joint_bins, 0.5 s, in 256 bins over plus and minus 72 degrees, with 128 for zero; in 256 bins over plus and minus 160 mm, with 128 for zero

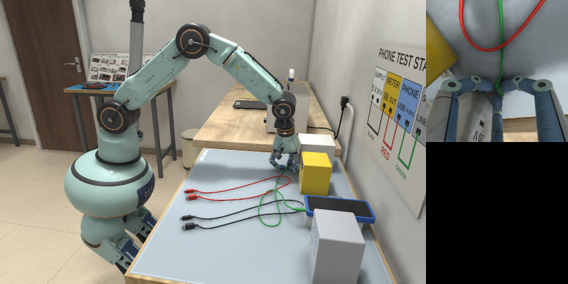R joints -4 34 87 13 41 -137, 565 84 5, 13 17 -98, -67 74 4, 19, tips 0 -18 133, 15 9 133, -15 9 132. Torso joints 214. Base. Camera 510 -870 489, -21 90 -38, 97 22 -2

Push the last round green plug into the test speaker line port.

129 128 128 128 128 127 4 128 132 128 125 126 128 131 126 128 128 128 128 128
